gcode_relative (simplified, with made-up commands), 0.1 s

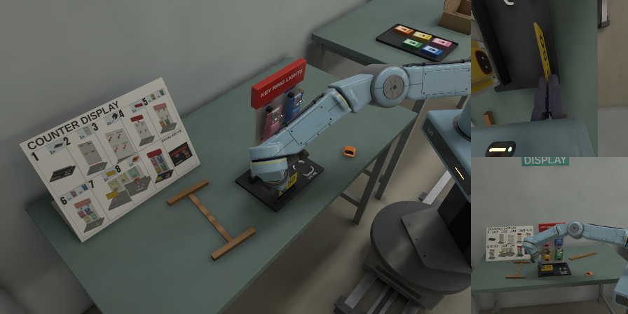R 687 128 78, -30 -29 -91, -68 73 -1, 2. Base. Camera 863 776 850, -5 -71 -70, -100 7 0

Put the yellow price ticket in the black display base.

G91 G1 X0.2 Y-1.6 Z-1.3 A0.0 B0.0 C0.0 S0.0
